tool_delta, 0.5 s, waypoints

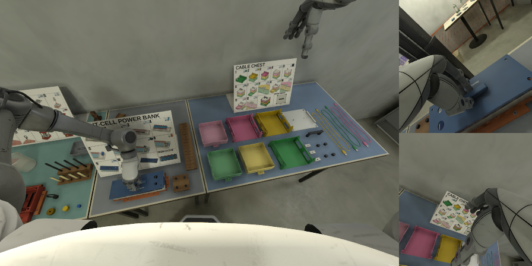R 301 231 498, 0 100 0, 1 0 100, 104, tips 9 -10 133, 25 112 135, 6 113 135, -11 113 131. L -299 719 208, 5 99 -12, -17 12 98, 9, tips 16 -37 134, 25 -63 136, 7 -62 135, -11 -47 60. Base. Camera 785, 0 82 57, 100 0 0

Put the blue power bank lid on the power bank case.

R500499500t500500500m500500500 L497501514500500500491t499488497i499506498m499506498r500501500 B500501500
